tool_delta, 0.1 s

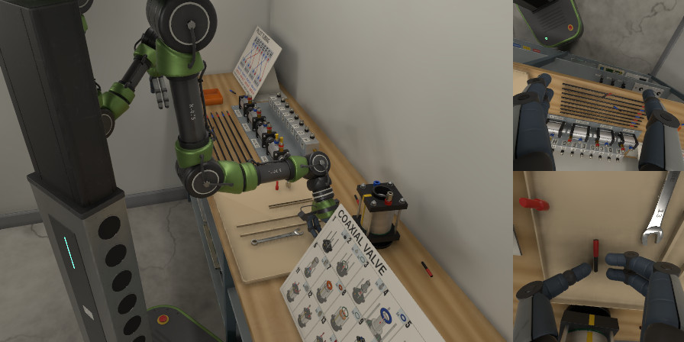R 201 890 978, 0 100 0, -49 0 87, 18, tips 0 -18 130, 12 17 131, -12 17 131. L -361 658 1492, 0 100 0, -44 0 90, 126, tips 0 75 145, 12 -74 147, -12 -74 147. Base. Camera 1780, 0 55 83, 100 -1 0

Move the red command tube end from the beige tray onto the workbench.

R500496514501500513501t500500500i500500500m500500500 L500500500 B500500500
